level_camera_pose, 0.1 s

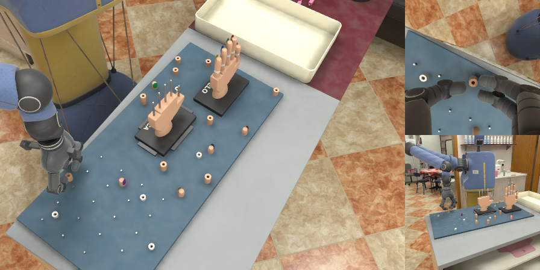R -310 1059 500, 0 100 -1, 19 1 98, 20, tips 0 -22 158, 15 21 160, -15 21 160. Camera 1101, 5 85 52, 100 -6 0
R422765375500600499519501598020t500500500i500500500m500500500

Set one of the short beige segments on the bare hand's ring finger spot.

R422769375500600499519501598021
